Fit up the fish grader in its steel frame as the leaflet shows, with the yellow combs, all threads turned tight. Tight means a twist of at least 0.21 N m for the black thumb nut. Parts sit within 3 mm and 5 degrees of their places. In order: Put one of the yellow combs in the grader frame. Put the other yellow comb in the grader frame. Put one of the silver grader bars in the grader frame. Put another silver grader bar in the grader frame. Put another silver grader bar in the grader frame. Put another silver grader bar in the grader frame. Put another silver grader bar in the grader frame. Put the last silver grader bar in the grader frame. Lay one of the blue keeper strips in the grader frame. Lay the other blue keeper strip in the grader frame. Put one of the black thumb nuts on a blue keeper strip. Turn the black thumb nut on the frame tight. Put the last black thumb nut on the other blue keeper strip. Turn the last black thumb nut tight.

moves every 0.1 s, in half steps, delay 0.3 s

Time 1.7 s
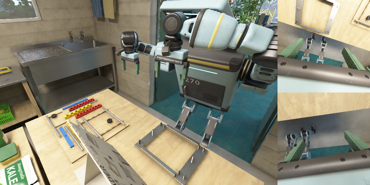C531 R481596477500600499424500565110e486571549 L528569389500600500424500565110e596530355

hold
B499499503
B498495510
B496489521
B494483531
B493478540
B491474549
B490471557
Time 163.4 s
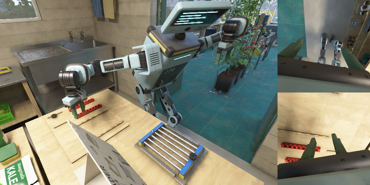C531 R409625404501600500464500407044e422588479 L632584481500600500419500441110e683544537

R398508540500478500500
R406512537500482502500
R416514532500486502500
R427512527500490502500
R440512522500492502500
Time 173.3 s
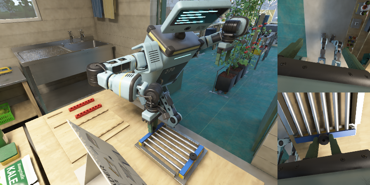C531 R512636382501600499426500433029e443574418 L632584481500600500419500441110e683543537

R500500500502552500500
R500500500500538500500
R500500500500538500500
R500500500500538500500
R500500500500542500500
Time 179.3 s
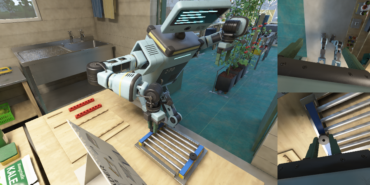C531 R512636382501600499553499416029e443573418 L632584481500600500419500441110e683543537

R500498498500568500500
R500498498502598500500
R500498498502612500500
R500498498502616500500
R500498498502618500500
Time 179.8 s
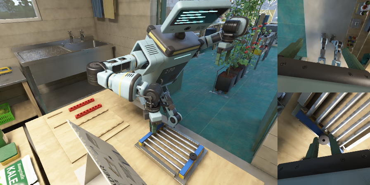C531 R512636382501600499505499400029e443573418 L632584481500600500419500441110e683543537

R500498498502618500500
R500498498500618500500
R500498498500618500500
R500498498500618500500
R500498498500618500500
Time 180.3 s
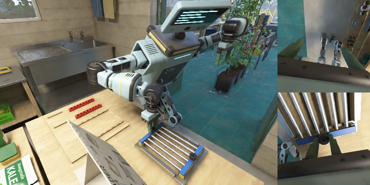C531 R512636382501600499419500441029e443572418 L632584481500600500419500441110e683543537

R500498498502616500500
R500498498502616500500
R500498498500616500500
R500498498500616502500
R500498498500618502500e500504500
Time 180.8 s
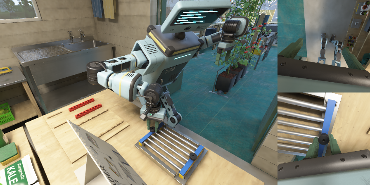C531 R512636382501600500411501545029e443572418 L632584481500600500419500441110e683543537

R500498498500612500500
R500498498500574500500
R500498498500528500500
hold
hold
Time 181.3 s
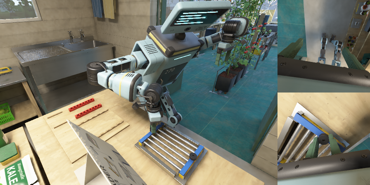C531 R512636382501600499498501600029e443573418 L632584481500600500419500441110e683544537

R500498498500450500510
R500498498500402500500
R500500500500384500500
R500500502500382500500
R500500502500384500500
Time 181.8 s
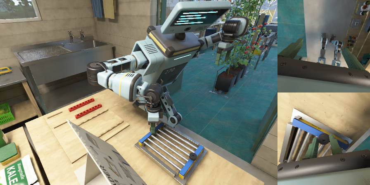C531 R512636382501600499496501600038e443572418 L632584481500600500419500441110e683544537

R500500500500384500500
R500500500500382498500
R498500500500382498500
R498502500498382500500
R500500500498382500500
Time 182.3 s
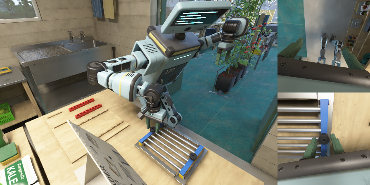C531 R512636382501600499410501543039e443572418 L632584481500600500419500441110e683544537

R502500500498384500500
R500500500498384500500
R500500500500382500500
R500500500500382500500
R500500500498384500500
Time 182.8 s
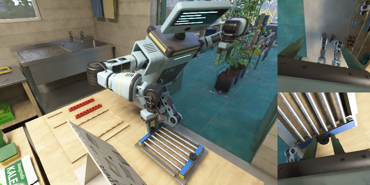C531 R512636382501600499421500438039e443573418 L632584481500600500419500441110e683544537

R500500500498382500500
R500500500498384500500
R500500500500384500500
R500500500500382500500
R500500500498384500500
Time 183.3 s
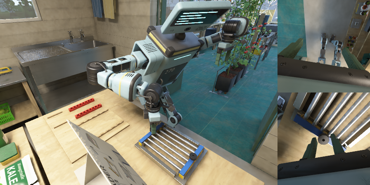C531 R512636382501600499520499402039e443572418 L632584481500600500419500441110e683544537

R500500500498384500500e496508502
R500500500498382500500
R500500500500384500500
R500498500500384500500
R500500500498384500500
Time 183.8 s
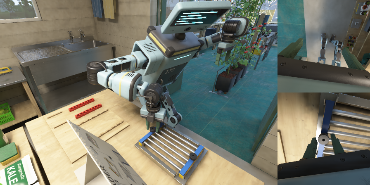C531 R512636382501600499599499484039e443573418 L632584481500600500419500441110e683544537

R500500500498390500500
R500500500500430500500
R500500500
hold
hold
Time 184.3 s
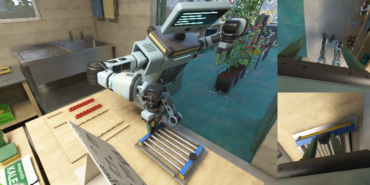C531 R512636382501600499569500572039e443572418 L632584481500600500419500441110e683544537

R500500500500548500485
R500500500500598500500
R500500500500616500500
R500500500500616500500
R500500500502616500500
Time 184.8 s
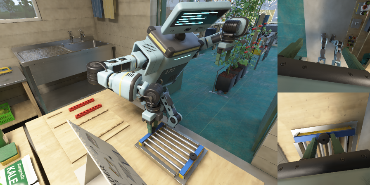C531 R512636382501600499571500570033e443572418 L632584481500600500419500441110e683544537

R500500500502616500493
R500500500500618500504
R500500500500618500500
R500500500502618500500
R500500500502618500500
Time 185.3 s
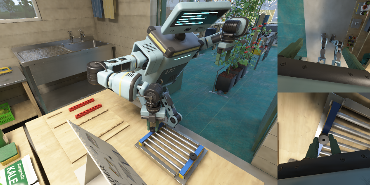C531 R512636382501600499595499469029e443572418 L632584481500600500419500441110e683544537

R500500498502616500500
R500500498502618500500
R500500498502618500500
R500500498502616500500
R500500498502616500500
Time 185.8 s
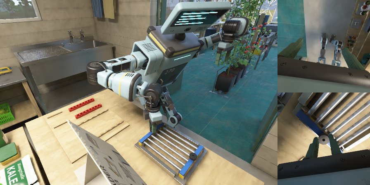C531 R512636382501600499515499401029e443572418 L632584481500600500419500441110e683544537

R500500498502618500500
R500500498502618500500e496506500
R500500498500618500500
R500500498500616500500
R500498498500610500500
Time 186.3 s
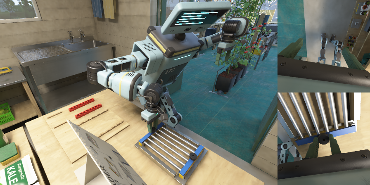C531 R512636382501600499419500442029e443571418 L632584481500600500419500441110e683544537

R500498498500586500500
R500498498500556500500
R500498498500542500500
R500498498500538500500
R500498498500538500500
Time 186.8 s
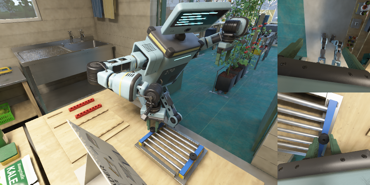C531 R512636382501600499407501537029e443572418 L632584481500600500419500441110e683544537

R500498498500542500500
R498498498500568500500
R498498498500596500500
R500498498500614500500
R500498498502612500500
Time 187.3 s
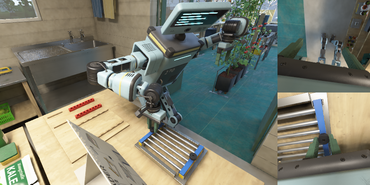C531 R512636382501600499428501570029e443572418 L632584481500600500419500441110e683544537

R500498498502572500500
hold
R498498498500504502500
hold
R498498498500500500500
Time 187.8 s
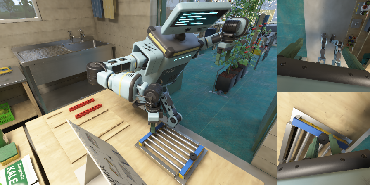C531 R512636382501600499509501600029e443572418 L632584481500600500419500441110e683544537

hold
hold
R500500500500500500500
hold
hold
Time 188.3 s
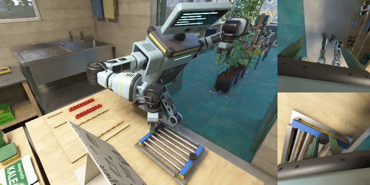C531 R512636382501600499511501599029e443572418 L632584481500600500419500441110e683544537

hold
R498500500500452500510
R498498498500404500509
R500498498498388500500
R500500500498386500500
R500502502500384500500
R500500502500382500500
